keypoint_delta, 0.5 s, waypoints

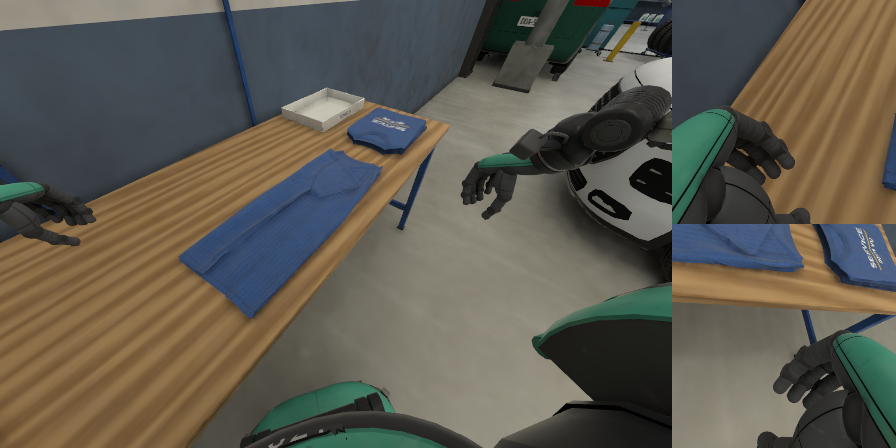R 301 310 334, 3 99 -13, -26 13 96, 34, tips 15 22 125, 21 71 125, 4 72 126, -12 72 121, -28 74 109. L -470 330 270, 18 98 12, 19 8 -98, 35, tips 15 -22 124, 21 -72 125, 4 -72 125, -12 -72 121, -28 -74 109. Base. Head -15 42. Camera 505, 2 75 66, 100 -3 0

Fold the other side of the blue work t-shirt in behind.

R500500500t500500500i500500500m500501500l500500500 L581561540458501479492508471t500500500i500500500m501499500r500500500l500500500 B500500500
